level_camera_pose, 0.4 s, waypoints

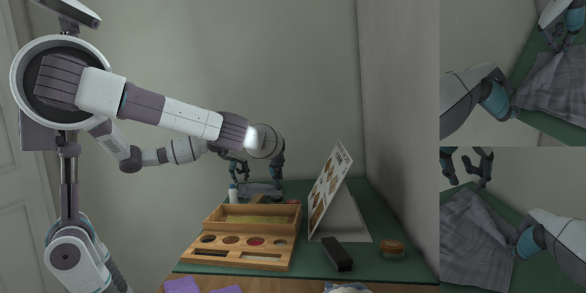R 235 449 1443, 2 100 -1, 28 0 96, 0, tips 20 47 153, 26 65 155, 9 56 79. L 58 430 1588, 1 100 -1, -89 0 -46, 23, tips 21 -29 153, 22 -91 155, 9 -54 93. Base. Camera 475, -2 15 99, 99 13 0
R559612611502600499528500596000t500500500i500500500m500500500 L515607647501600499411500454023t500500500i500500500m500500500 B500500500

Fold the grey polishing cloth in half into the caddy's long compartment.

R559613611t503512496i502485494 L513608639501600498428499431038t500511500i499493500m500500501
